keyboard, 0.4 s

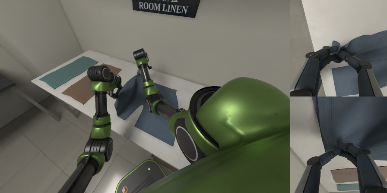R -36 573 741, -15 98 9, -48 0 -88, 0, tips 0 -3 140, 12 6 144, -12 9 144. L -194 511 445, -15 99 7, 64 4 77, 0, tips 0 7 141, 12 -9 144, -12 -9 144. Base. Head -35 50. Camera 1490, 0 77 64, 100 0 0

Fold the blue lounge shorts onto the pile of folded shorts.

R> a1 f1 w1 L> a1 f1 w2 B -22 -10 0.0
